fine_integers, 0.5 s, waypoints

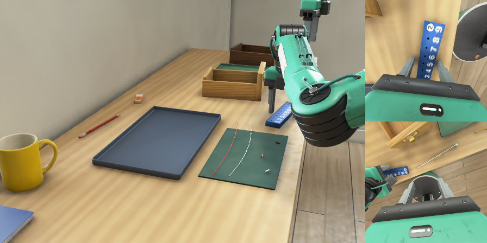R 523 -162 990, 1 1 -100, -10 -99 -1, 60. L 545 23 817, -1 0 -100, -99 11 0, 60. Camera 349 1086 1233, 40 -83 -39, -90 -43 -1
52314,-16248,98961,-31295,1628,-95,6044,54487,2313,81706,20959,-23313,-6,5982

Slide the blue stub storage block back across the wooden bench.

52336,-16135,98965,-31303,1621,-96,6044,54490,2440,81616,20961,-23306,2,5982
